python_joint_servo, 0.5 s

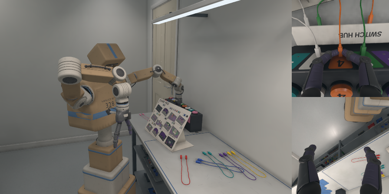R joints 145 42 -130 118 -72 33 68, 337 -322 270, 0 0 -100, 0 100 0, 126, tips 0 -74 146, 0 74 147. L joints -61 129 11 62 -43 40 57, 374 610 104, -1 -1 -100, -64 77 0, 4, tips 0 11 143, 0 -10 144. Torso joints 513. Base. Camera 777 -1081 699, -38 89 -25, 92 39 0
right.servo_j([2.523, 0.725, -2.275, 2.056, -1.253, 0.574, 1.180])
right.gripper.move(0.126)
right.move_thumb(0.000, -0.074, 0.146)
right.move_index(0.000, 0.074, 0.147)
left.servo_j([-1.073, 2.259, 0.195, 1.087, -0.751, 0.703, 0.988])
left.gripper.move(0.004)
left.move_thumb(0.000, 0.011, 0.143)
left.move_index(0.000, -0.010, 0.144)
torso.move(0.513)
base.move(0.000, 0.000, 0.000)

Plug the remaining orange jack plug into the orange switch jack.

right.servo_j([2.524, 0.725, -2.274, 2.058, -1.254, 0.575, 1.183])
left.servo_j([-1.054, 2.252, 0.194, 1.110, -0.756, 0.679, 0.991])
left.gripper.move(0.000)
left.move_thumb(0.000, -0.022, 0.120)
left.move_index(0.000, 0.035, 0.107)
